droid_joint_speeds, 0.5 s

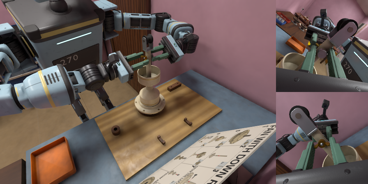R joints 114 28 -98 109 -64 -10 -6, 492 116 306, 23 97 1, 89 -21 -40, 32. L joints 104 54 -83 87 -3 70 -63, 503 162 307, -21 -98 5, -83 21 52, 26. Torso joints 422. Base. Camera 854 -230 575, -58 48 -66, 69 72 -7

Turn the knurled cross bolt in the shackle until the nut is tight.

[0.06, -0.01, -0.06, 0.00, -0.06, -0.05, -0.15, 1.00, 0.24, 0.03, -0.31, 0.04, 0.14, -0.05, 1.23, 1.00, -0.001, 0.000, 0.000, 0.000]
